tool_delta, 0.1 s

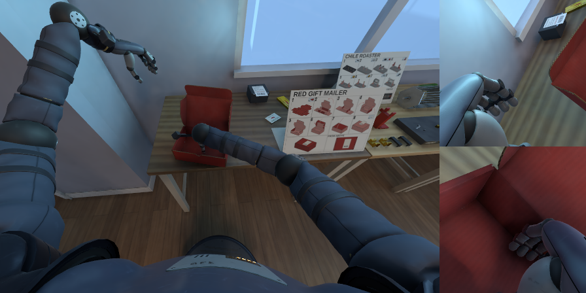R -80 576 459, 1 100 0, -3 0 100, 60, tips 15 10 124, 21 85 125, 4 84 125, -13 85 122, -27 87 109. L -282 275 569, 8 99 11, -60 14 -79, 52, tips 15 -13 124, 21 -80 126, 4 -81 125, -12 -81 122, -27 -83 110. Base. Head 5 52. Camera 1404, 0 79 62, 100 0 0

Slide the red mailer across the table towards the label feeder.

R498520500500501499499t500500500i500499500m500500500r500500500 L500500500500500500501t500499500i500500500m500500500r500500500l500500500 B500500500
